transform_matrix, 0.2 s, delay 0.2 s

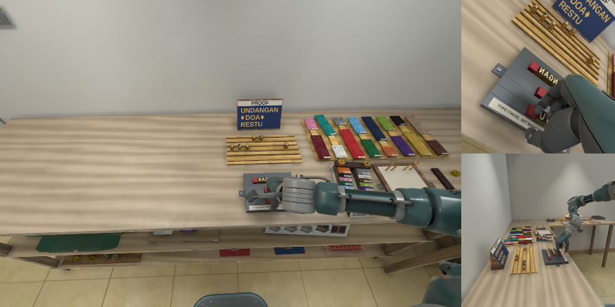R 399 -152 45, -13 1 -99, 99 -1 -13, 12, tips 14 27 124, 15 65 125, 7 43 74, -10 40 66, -22 39 60. Base. Camera 126 -7 652, 62 -3 -78, -5 -100 0
matrix: 0.012 0.992 -0.127 0.399 1.000 -0.011 0.006 -0.152 0.005 -0.127 -0.992 0.045; gripper: 0.012; thumb: 0.014 0.027 0.124; index: 0.015 0.065 0.125; middle: 0.007 0.043 0.074; ring: -0.010 0.040 0.066; little: -0.022 0.039 0.060
base: 0.000 0.000 0.000

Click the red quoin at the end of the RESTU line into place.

matrix: 0.012 0.998 -0.056 0.410 1.000 -0.012 -0.002 -0.153 -0.003 -0.056 -0.998 0.048; gripper: 0.015; thumb: 0.015 0.028 0.124; index: 0.015 0.069 0.126; middle: 0.007 0.043 0.075; little: -0.021 0.039 0.059
